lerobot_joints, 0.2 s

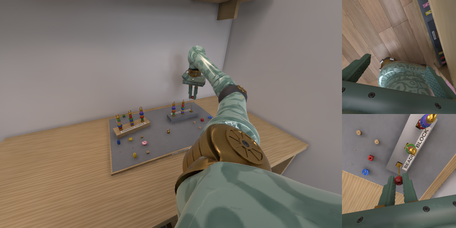R joints -53 75 96 62 129 -147 -68, 216 -770 981, 0 -1 -100, 98 -17 0, 15. L joints 9 -1 -16 99 37 -117 55, 384 147 582, 0 0 -100, 0 -100 0, 110. Torso joints 229. Base. Head -74 32. Camera 140 -86 1285, 24 -82 -53, -96 -28 0
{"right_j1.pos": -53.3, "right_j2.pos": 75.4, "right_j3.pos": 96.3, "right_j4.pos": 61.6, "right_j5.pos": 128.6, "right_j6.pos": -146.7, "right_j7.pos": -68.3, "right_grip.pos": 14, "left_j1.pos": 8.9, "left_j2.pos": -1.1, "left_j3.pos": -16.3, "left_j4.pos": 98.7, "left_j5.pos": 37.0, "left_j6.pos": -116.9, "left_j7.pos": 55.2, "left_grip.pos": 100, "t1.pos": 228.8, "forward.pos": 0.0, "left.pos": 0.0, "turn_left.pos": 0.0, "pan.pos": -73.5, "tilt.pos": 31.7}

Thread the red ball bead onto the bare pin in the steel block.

{"right_j1.pos": -51.9, "right_j2.pos": 74.6, "right_j3.pos": 93.5, "right_j4.pos": 62.1, "right_j5.pos": 126.7, "right_j6.pos": -143.6, "right_j7.pos": -70.5, "right_grip.pos": 0, "left_j1.pos": 8.9, "left_j2.pos": -1.1, "left_j3.pos": -16.3, "left_j4.pos": 98.7, "left_j5.pos": 37.0, "left_j6.pos": -116.9, "left_j7.pos": 55.2, "left_grip.pos": 100, "t1.pos": 228.8, "forward.pos": 0.0, "left.pos": 0.0, "turn_left.pos": 0.0, "pan.pos": -73.4, "tilt.pos": 31.7}
